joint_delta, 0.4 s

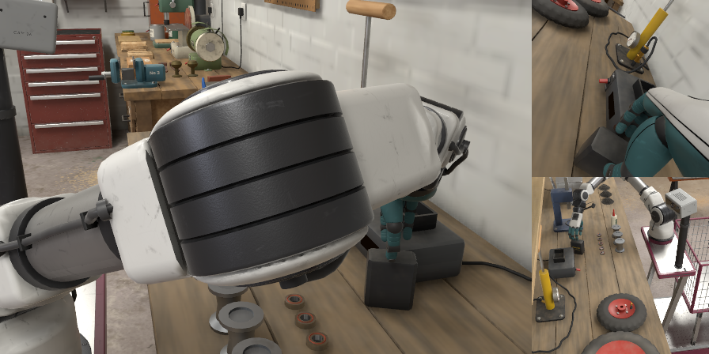R joints -119 -62 -92 113 -51 42 -23, 794 -43 113, 0 0 -100, 42 91 0, 45, tips 16 20 124, 21 78 125, 4 82 125, -12 83 122. Camera 418 -672 491, 26 90 -36, 96 -27 1

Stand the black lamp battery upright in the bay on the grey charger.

R478503487495493486512511t500491500i500504500m500500500r500500500
